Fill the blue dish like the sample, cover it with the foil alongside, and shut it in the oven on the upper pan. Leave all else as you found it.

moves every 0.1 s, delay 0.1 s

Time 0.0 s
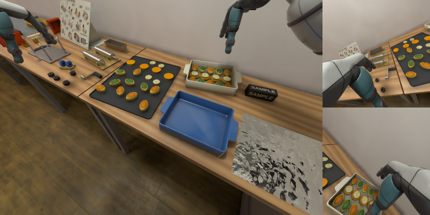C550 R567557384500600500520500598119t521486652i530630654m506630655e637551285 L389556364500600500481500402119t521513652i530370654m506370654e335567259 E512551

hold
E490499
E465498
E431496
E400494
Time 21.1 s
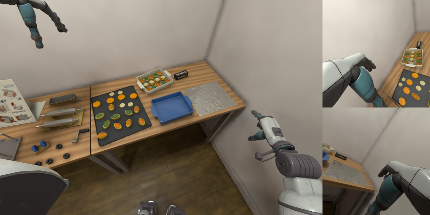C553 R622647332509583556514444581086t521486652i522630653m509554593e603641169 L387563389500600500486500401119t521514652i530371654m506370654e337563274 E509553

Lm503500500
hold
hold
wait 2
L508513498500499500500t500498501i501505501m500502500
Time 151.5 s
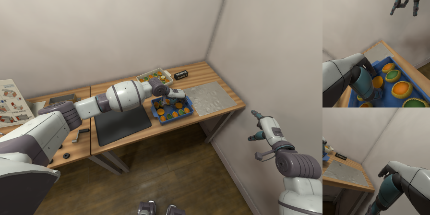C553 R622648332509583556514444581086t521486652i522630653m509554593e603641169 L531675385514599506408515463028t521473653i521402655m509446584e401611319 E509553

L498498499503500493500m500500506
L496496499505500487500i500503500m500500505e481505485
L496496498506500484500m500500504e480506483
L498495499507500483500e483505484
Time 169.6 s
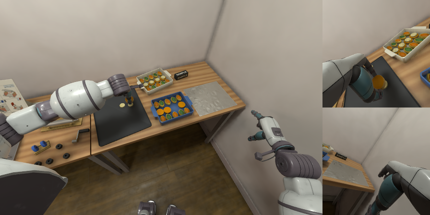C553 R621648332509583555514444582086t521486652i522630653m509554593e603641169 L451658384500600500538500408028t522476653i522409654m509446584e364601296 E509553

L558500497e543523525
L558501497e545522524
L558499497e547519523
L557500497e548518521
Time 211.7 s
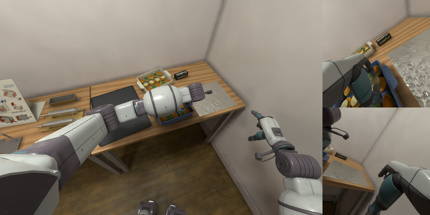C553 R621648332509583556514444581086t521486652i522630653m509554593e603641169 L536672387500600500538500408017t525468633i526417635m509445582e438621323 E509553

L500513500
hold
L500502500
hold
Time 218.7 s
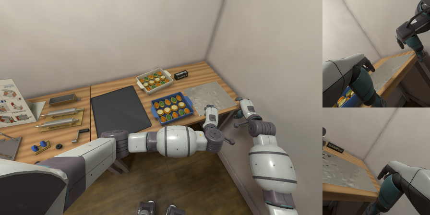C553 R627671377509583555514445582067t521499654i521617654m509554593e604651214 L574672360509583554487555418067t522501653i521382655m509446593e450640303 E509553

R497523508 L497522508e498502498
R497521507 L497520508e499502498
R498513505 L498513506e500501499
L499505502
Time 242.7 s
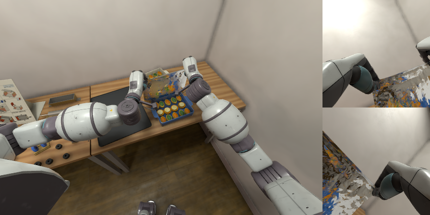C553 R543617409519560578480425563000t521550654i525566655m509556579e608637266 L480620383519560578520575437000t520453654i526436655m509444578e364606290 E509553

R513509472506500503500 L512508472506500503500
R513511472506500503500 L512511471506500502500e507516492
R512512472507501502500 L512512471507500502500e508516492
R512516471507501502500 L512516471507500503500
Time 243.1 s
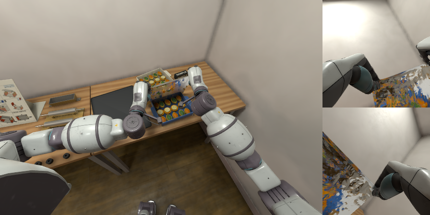C553 R548620397516554583483419556000t521549654i525566655m509556579e611642251 L485623371517554583517581444000t520453654i526436655m509444578e367612287 E509553

R513518471507500503500 L512518471507500503500
R513522471508500503500e485517448 L512522471507500503500
R512525472509501503500e475518447 L511526472508500503500
R512529473508501503500e466519446 L511529474508499504500
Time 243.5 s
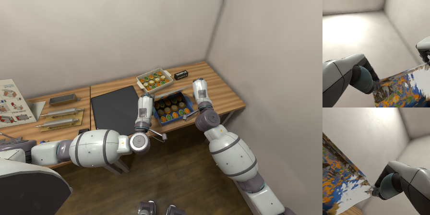C553 R553628385514545588486413547000t521549654i525566655m509556579e607649231 L490631359515545588513587453000t520453654i526436655m509444578e371620282 E509553

R511531475508501503500e466515451 L510530475508499504500
R511535477508501503500e483506462 L510533477507500503500
R510534479508500503500e504497476 L509533479508500503500
R509535482508500503500e519491487 L508534481507500503500
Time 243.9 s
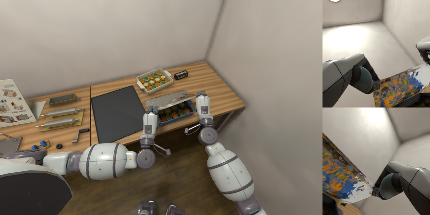C553 R558640375513536592491408537000t521549654i525566655m509556579e598654211 L495643349513536593509593463000t520453654i526436655m509444578e377628277 E509553

R508535484508500503500 L507534483507500503500
R506530486507500503500 L506531486506500503500e513512494
R505529487506500503500 L505530488505500503500e512511496
R505526489505501502500 L504525489505500502500e511510496
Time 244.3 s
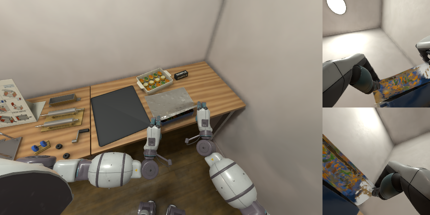C553 R560655367511526596495404527000t521549654i525566655m509556579e607650207 L497658341511526596505596474000t520453654i526436655m509444578e383635272 E509553

R504523491505501501500 L504523490504500502500e511509495
R504520493504500501500 L504520492503500501500
R503519493503500502500 L503519493503500501500
R503519493503500502500 L503518493502500502500
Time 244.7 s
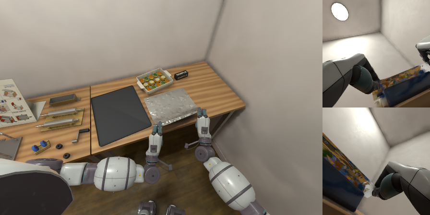C553 R562663364510521597497402521000t521549654i525566655m509556579e608649208 L499665338511521597503598479000t520453654i526436655m509444578e387638271 E509553

R502516494503500501500 L502516494502500502500
R502509497 L501509497
hold
hold
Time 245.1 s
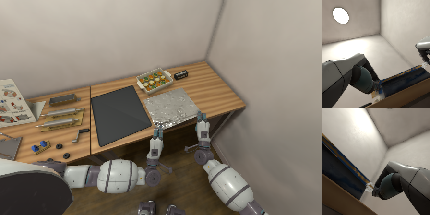C553 R563668362510518598498402518000t521549654i525566655m509556579e608649209 L500671336511518598501598481000t520453654i526436655m509444578e390641269 E509553

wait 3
Ri502486495
Rt501509496i501492497m500499503 Lt502491497i500506497m500501504
Rt501498498i500504499m500500507 Lt502501499i498492501m500502509
Rt500490499i498514501m500499512 Lt502508499i497485501m500501508
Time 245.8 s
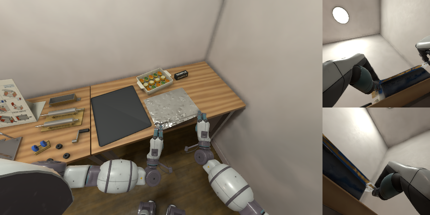C553 R563668362510518598498402518000t521549654i525566655m509555581e608649209 L500671336511519598501598481000t519454654i525436655m509445581e390641269 E509553

Rt500489500i498512500m500499510 Lt502508499i497481501m500500508
Ri499508500 Lt501507500m500500507
Rt500497500i500501499m500500502 Li500498499m500501504
Rm500500501 Lt500500501m500500502
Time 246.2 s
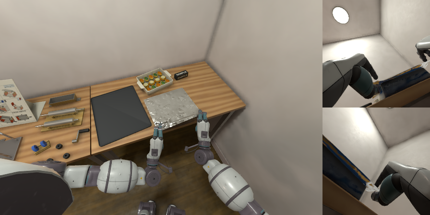C553 R563668362510518598498402518008t521538653i523578655m509554592e608649209 L500671336511519598501598481009t521462653i523419656m509446592e390641269 E509553

hold
Lt500499500
hold
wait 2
R505499494498500500500t500497500i500503500 L500499492499500499500t500502500i500499500
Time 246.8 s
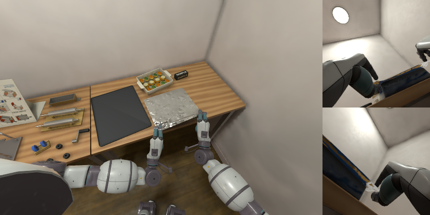C553 R563668362510518598498402518007t521539653i523578655m509554593e608649209 L500671336511519598501598481007t521461653i523422655m509446593e390641269 E509553

R511499488497500499500t500494500i499506500 L501499483497500498500t500506500i499495500
R514498483496500498500t500491500i499509500 L501498478496500498500t500509500i499492500
R515496484495501499500t500492500i499508500 L501497478495499499500t500509500i499491500e497501491
R514495491491503501500 L498494484491497498500e495500492
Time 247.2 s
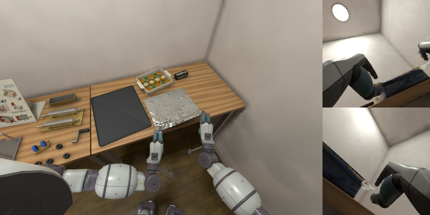C553 R568667357511524597497403524020t521530653i523586655m509554593e613645202 L500670329511524597504597476019t521469653i523414655m509446593e388641266 E509553

R513493499488505503500 L495493490488496498500
R509491504485506505500 L492490496485495498500
R507490507484506506500 L491489499484494499500
R506489508485506506500e462515486 L490488501484493499500
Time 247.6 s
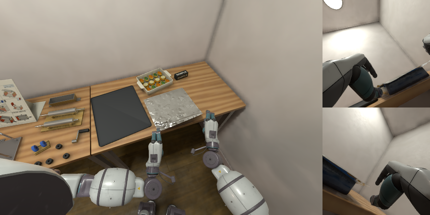C553 R572665357516541590504409541023t521528653i522588655m509554593e610646195 L497667326506540591508591459023t521472653i522412655m509446593e386641262 E509553

R507490509485507505500e466515494 L491489501484493499500
R507489509485507505500e483509505 L491488502484493498500
R506490510485506506500 L491489502484494499500
R507489511485506506500 L491487503484494499500
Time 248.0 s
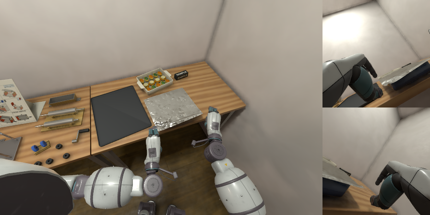C553 R575661360519560578515420558023t521528653i522588655m509554593e599651193 L493663326499561580515579440023t521472653i522412655m509446593e384640260 E509553

R507492511484507506500 L490488503484493499500e502501502
R507491511484507506500 L490488503484493499500
R506491511484506506500 L490489503483493499500e507505496
R507490511484506506500 L490489503483493499500e511510486
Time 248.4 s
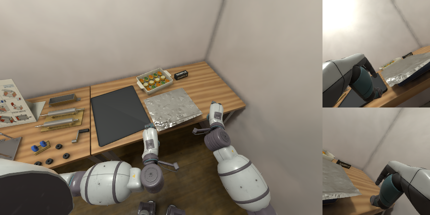C553 R579658364520579558529439573023t521528653i522588655m509554593e607649208 L488659326492580560523560423023t521472653i522412655m509446593e384641259 E509553

R507489511483507506500 L490488502483493499500e515514482
R507491510483507506500 L490489502484493499500e519516482
R507490511484506506500 L490489504484493498500e524517483
R506491510486505505500 L491490504486494499500e526516483
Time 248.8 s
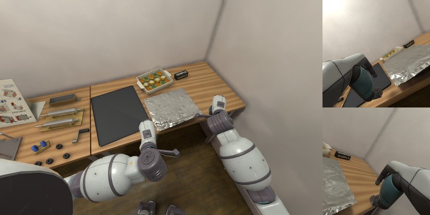C553 R581655367517590539540457581023t521528653i522588655m509554593e608649221 L484655327489591541531542415023t521472653i522412655m509446593e389645254 E509553

R505493508489505504500 L493492502489495499500e526515484
R503495505493503502500 L496495501494497500500e518510489
R500499502497501501500
hold
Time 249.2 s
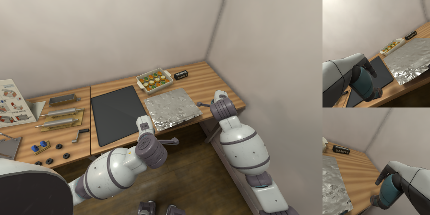C553 R583652370514596526546471584023t521528653i522588655m509554593e607649234 L482653327489596527537529412023t521472653i522412655m509446593e399651247 E509553

hold
L500500500500500500500
Le507505489
Le516510475
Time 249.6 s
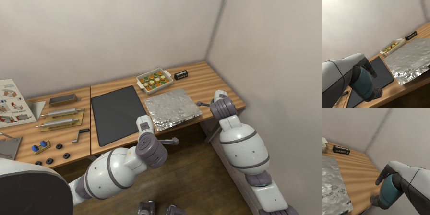C553 R583653370514596526546471584023t521528653i522588655m509554593e607649234 L482653327489596527537530412023t521472653i522412655m509446593e399651247 E509553

R501500499 Le521512466
Le523510465
L500500500e525509464
Le527508464
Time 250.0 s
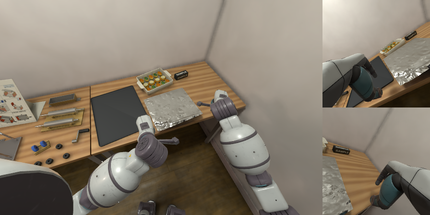C553 R583652370514596526546470584023t521528653i522588655m509554593e607649234 L482652327489596527537529412023t521472653i522412655m509446593e407655236 E509553

Le523506470
hold
hold
hold
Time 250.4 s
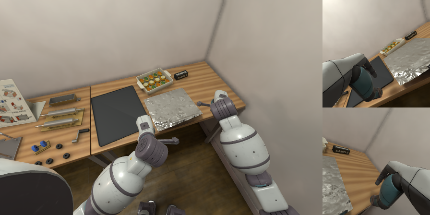C553 R583653370514596526546470584023t521528653i522588655m509554593e607649234 L482653327489596527537529412023t521472653i522412655m509446593e416658225 E509553

R499500501 L499501501
R499501504499497504500 L498501504499500497500
R498502508498492508500 L497502507499501494500
R497503512497489511500 L495502510498502491500
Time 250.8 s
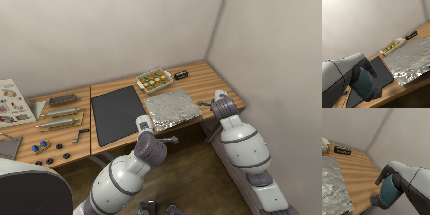C553 R582653371510596525544473586023t521528653i522588655m509554593e607648234 L481653328491596526538528412023t521472653i522412655m509446593e415658224 E509553

R496504514497487512500 L494503512498502489500
R495505515497486513500 L494503513498503489500
R495505515497486514500 L494504512498503489500
R495504515497486514500 L493504512498502489500
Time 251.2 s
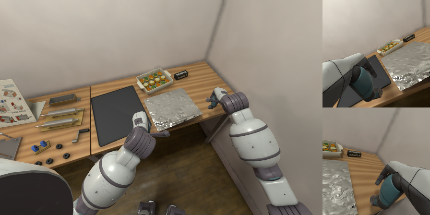C553 R579655377486597519529485595023t521528653i522588655m509554593e614644238 L480655333508597523538518409023t521472653i522412655m509446593e410656224 E509553

R496504516497486514500 L493504512498502489500e485495500
R495505516497486515500e515487515 L494504513498502489500e484494501
R495505516497486515500 L494504513498503488500
R495504516497486514500 L494504513498503488500
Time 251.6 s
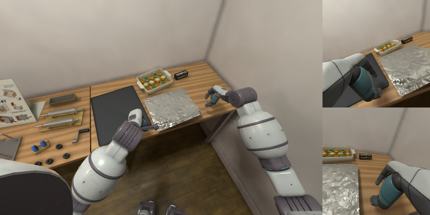C553 R576657382467594511514493599023t521528653i522588655m509554593e619640242 L478656338523595520537510408023t521472653i522412655m509446593e405654224 E509553

R495506515497486514500 L494505513498502489500
R495505516497487514500 L493505513498502489500
R494505517497487514500 L494504513498502489500
R493506517496486514500 L494505513498503489500
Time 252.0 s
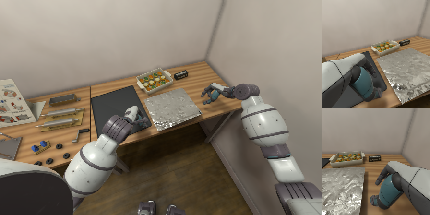C553 R572659389447585496492499600023t521528653i522588655m509554593e620635254 L476658344540590515535500406023t521472653i522412655m509446593e399652224 E509553

R493507516497486514500 L494505513498503488500
R494507516497487514500 L493507515498502486500
R493509515496487514500 L493509516499502485500
R493512514496488514500 L493512516502501484500
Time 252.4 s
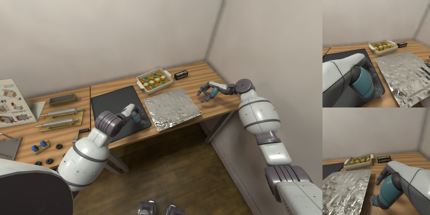C553 R569662394435573482475501597023t521528653i522588655m509554593e615634265 L474660349555583511531492405023t521472653i522412655m509446593e395650224 E509553

R492516512496490513500 L494516516504499483500
R492520507497493511500 L496520514507496482500
R494519503497496509500 L499521511510495483500
R496517500498498506500 L501523508511494485500
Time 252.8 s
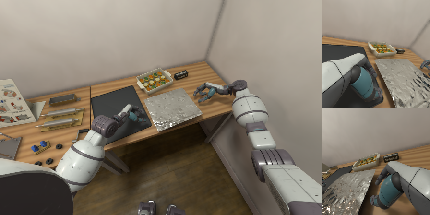C553 R566669398425558469462500592023t521528653i522588655m509554593e605630280 L473667356574564519531492405023t521472653i522412655m509446593e395649216 E509553

R498511499499500504500 L502522507512493487500
R499507500499500502500 L502518505510494490500
R500506499 L501514503507495492500
R499502500 L501508502
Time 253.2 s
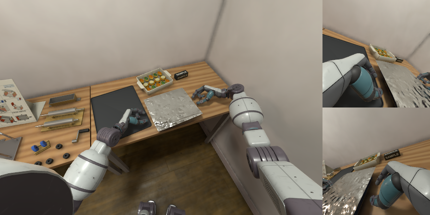C553 R565672398423554467461500592023t521528653i522588655m509554593e602630283 L474674359581549533538499407023t521472653i522412655m509446593e401650209 E509553

hold
R500501500
hold
R499500500500500501500 L501500500
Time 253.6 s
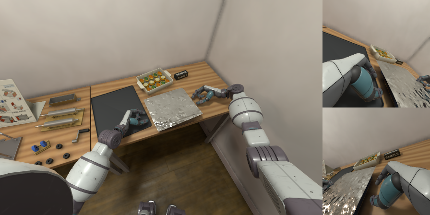C553 R565673398423554467461500592023t521528653i522588655m509554593e602631282 L474675359581547534538500408023t521472653i522412655m509446593e402651209 E509553

R492501497499500502500 L509501503
R485503493498500503500 L517502507
R480504491498500504500 L523503510
R479503492499501505500 L524503510
